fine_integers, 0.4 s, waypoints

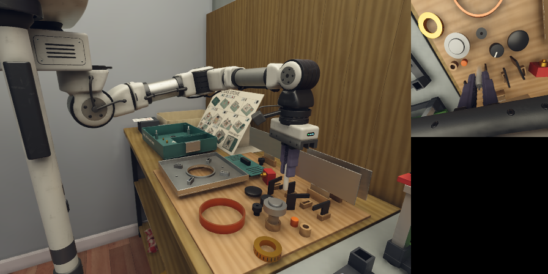R 593 -400 983, 0 -1 -100, 30 95 -1, 11. Base. Camera 138 -685 1217, 56 78 -29, 81 -58 1
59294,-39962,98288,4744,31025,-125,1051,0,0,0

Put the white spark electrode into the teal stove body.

60369,-23265,98625,860,31461,-93,23,-20,17,1
